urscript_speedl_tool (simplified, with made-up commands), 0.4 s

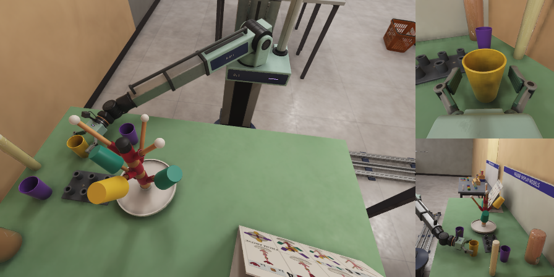R -543 757 477, -46 11 -88, -88 0 47, 93. Base. Camera 815, 2 82 58, 100 -2 0

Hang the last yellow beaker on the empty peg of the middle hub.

speedl(in_tool([0.000, 0.000, 0.000, 0.00, 0.00, 0.00]), a=5)
rq_move(101)
set_base([0.000, 0.000, 0.000])
